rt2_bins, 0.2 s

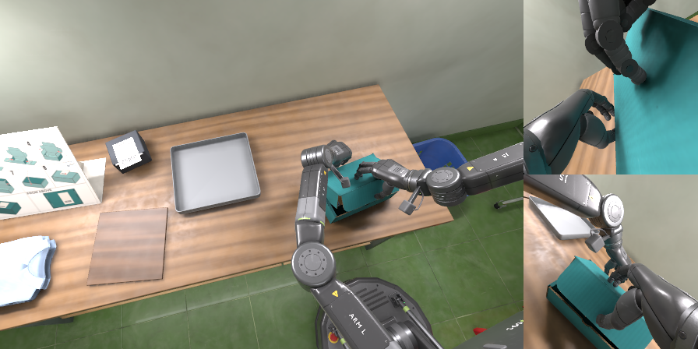R 501 -3 148, 10 13 -99, 96 25 14, 65, tips 15 7 125, 24 87 125, 7 86 125, -10 41 63, -21 39 57. L 635 7 60, 7 -13 -99, -27 95 -14, 22, tips 14 -29 124, 23 -66 125, 6 -65 125, -10 -40 66, -21 -39 60. Base. Camera 317 406 910, 41 -15 -90, -39 -92 -3

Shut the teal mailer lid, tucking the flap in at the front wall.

0 131 126 123 136 100 127 112 128 130 128 128 127 129 127 126 128 128 128 127 129 129 127 127 128 128 128 128 128 195 128 128 128 128 128 128 128 128 128 128 128 128 128 128 128 128 128 128
